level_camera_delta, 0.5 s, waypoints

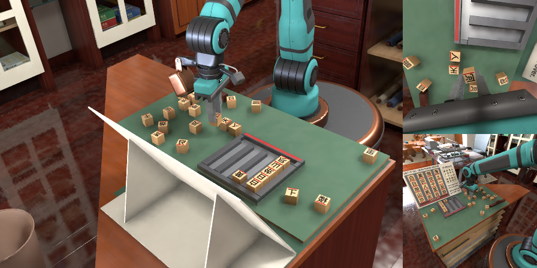R -24 636 978, 0 100 0, -46 0 -89, 25. Camera 1430, -6 58 81, 100 9 0

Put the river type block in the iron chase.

R541487391500417500475
